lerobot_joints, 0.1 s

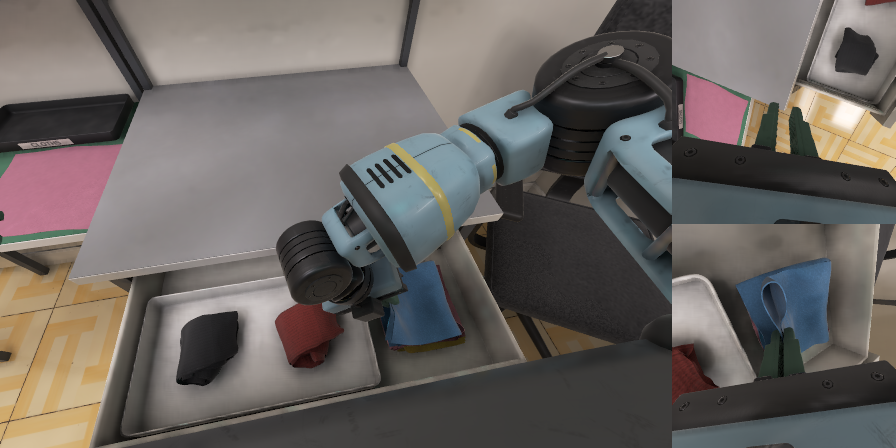R joints 128 11 -115 116 90 -100 106, 369 -128 69, 0 -56 -83, -1 -83 56, 3. L joints 134 74 -72 133 96 -92 -27, 433 299 298, 34 -10 -94, -94 -7 -33, 15. Torso joints 269. Base. Head -10 55. Camera 226 -13 517, 56 -10 -82, -18 -98 0
{"right_j1.pos": 127.9, "right_j2.pos": 11.4, "right_j3.pos": -114.8, "right_j4.pos": 116.2, "right_j5.pos": 89.9, "right_j6.pos": -99.8, "right_j7.pos": 105.7, "right_grip.pos": 2, "left_j1.pos": 134.2, "left_j2.pos": 74.1, "left_j3.pos": -71.8, "left_j4.pos": 132.9, "left_j5.pos": 95.8, "left_j6.pos": -92.4, "left_j7.pos": -27.3, "left_grip.pos": 14, "t1.pos": 268.6, "forward.pos": 0.0, "left.pos": 0.0, "turn_left.pos": 0.0, "pan.pos": -10.1, "tilt.pos": 55.1}

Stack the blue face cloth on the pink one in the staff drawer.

{"right_j1.pos": 128.0, "right_j2.pos": 11.4, "right_j3.pos": -114.8, "right_j4.pos": 116.2, "right_j5.pos": 89.9, "right_j6.pos": -99.9, "right_j7.pos": 105.7, "right_grip.pos": 14, "left_j1.pos": 134.2, "left_j2.pos": 74.0, "left_j3.pos": -71.8, "left_j4.pos": 132.9, "left_j5.pos": 95.8, "left_j6.pos": -92.4, "left_j7.pos": -27.3, "left_grip.pos": 14, "t1.pos": 268.6, "forward.pos": 0.1, "left.pos": 0.0, "turn_left.pos": 0.0, "pan.pos": -10.1, "tilt.pos": 55.0}
